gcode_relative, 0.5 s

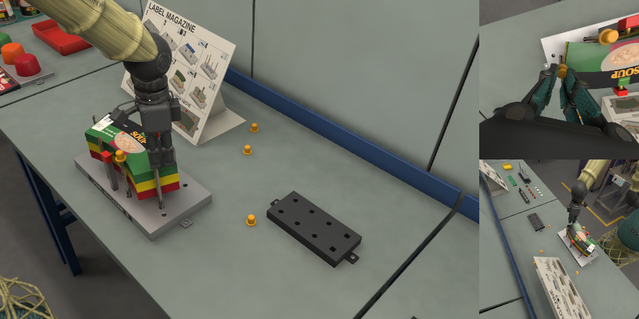R 594 -252 185, -1 0 -100, 34 94 -1, 15. Base. Camera 341 -927 784, 42 63 -65, 83 -55 1

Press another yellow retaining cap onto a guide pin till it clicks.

G91 G1 X-0.4 Y-0.1 Z-14.2 A0.0 B0.0 C0.0 S7.5
